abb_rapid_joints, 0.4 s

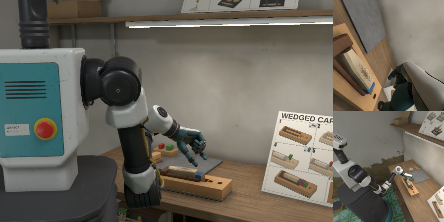R joints 15 7 101 -42 -92 7, 424 -412 917, -33 -54 -77, 85 -52 0, 38, tips 15 10 124, 15 83 126, 7 44 74, -10 41 66, -21 39 60. Torso joints 363. Base. Camera -887 -271 1374, 98 -2 -21, -2 -100 -2
MoveAbsJ [14.7,7.0,100.7,-41.5,-92.1,7.2], vmax, fine, tool0;
g_MoveTo 38.4;
Set_thumb [15.1,10.2,124.3];
Set_index [14.8,83.3,125.7];
Set_middle [6.7,43.8,74.4];
Set_ring [-9.9,40.6,66.0];
Set_little [-21.5,38.8,59.6];
Set_torso [363.2];
Set_base [0.0,0.0,0.0];

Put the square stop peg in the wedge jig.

MoveAbsJ [18.1,14.5,94.3,-37.3,-93.9,11.7], vmax, fine, tool0;
g_MoveTo 38.3;
Set_thumb [15.4,10.3,124.3];
Set_index [15.6,83.5,125.7];
Set_middle [6.7,43.8,74.5];
Set_ring [-9.9,40.7,65.4];
Set_little [-21.3,38.7,59.7];
Set_base [-0.2,-0.1,0.0];
